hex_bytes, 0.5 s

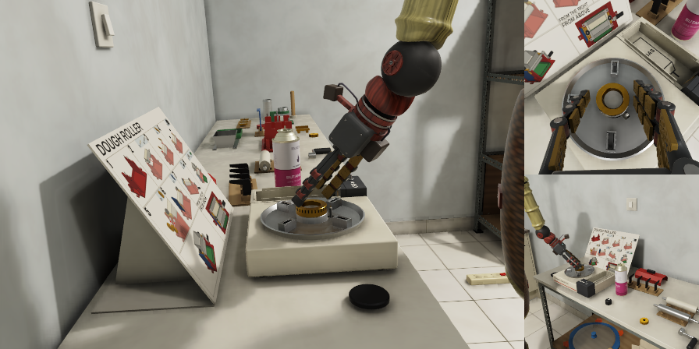R 77 251 768, -48 77 42, 65 0 76, 70. Base. Camera 371, -2 27 96, 100 7 0

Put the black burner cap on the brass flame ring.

5185444CC8DB6CB6C46F5800800800
